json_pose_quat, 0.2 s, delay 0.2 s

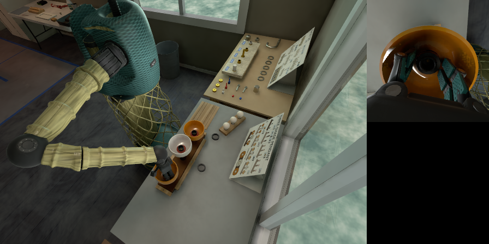R 482 -474 138, 0 0 -100, -86 52 0, 62. Base. Camera 828 -752 1144, -33 51 -80, 90 43 -10
{"arm": {"position": [0.482, -0.474, 0.138], "rotation": [0.001, -0.492, 0.870, -0.002], "gripper": 0.062}, "base": [0.000, 0.000, 0.000]}

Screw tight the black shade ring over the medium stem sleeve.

{"arm": {"position": [0.482, -0.476, 0.138], "rotation": [-0.001, -0.778, 0.628, -0.012]}}
